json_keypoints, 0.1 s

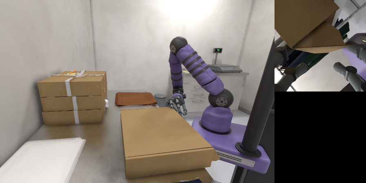R 260 56 64, -21 93 -30, -51 -37 -78, 76, tips 18 -46 147, 18 46 147, -18 29 145, -18 -29 145. Camera 171 792 398, 42 -86 -30, -89 -45 2
{"arm": {"points": [285.4, -55.7, 100.0, 284.9, 73.6, 101.1, 235.7, 38.0, 26.1], "thumb": [18.2, -46.0, 146.5], "index": [18.4, 46.4, 146.6], "middle": [-18.4, 29.0, 145.3], "ring": [-18.4, -29.4, 145.4]}}

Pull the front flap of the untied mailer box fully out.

{"arm": {"points": [285.3, -55.7, 99.6, 281.1, 70.9, 95.0, 239.4, 40.9, 31.6], "thumb": [18.2, -40.0, 146.5], "index": [18.4, 36.4, 146.5], "middle": [-18.4, 32.0, 145.6], "ring": [-18.4, -32.0, 145.6]}}
